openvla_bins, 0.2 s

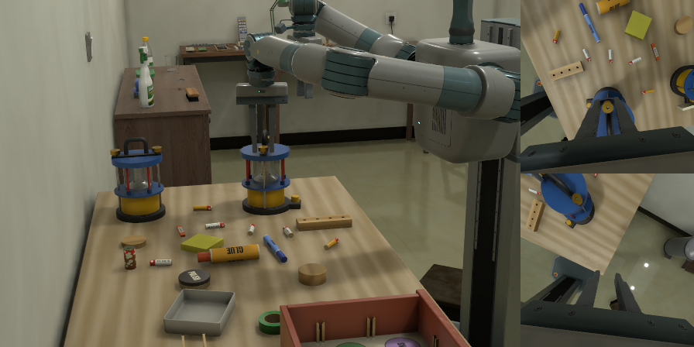R 130 -235 2178, 3 96 29, -44 -25 86, 35. L 8 -67 1921, 2 95 30, -100 2 3, 32. Base. Camera 688, -3 -96 -30

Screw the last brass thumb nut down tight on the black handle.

128 128 128 128 128 128 70 130 128 129 126 49 103 64 128 128 128
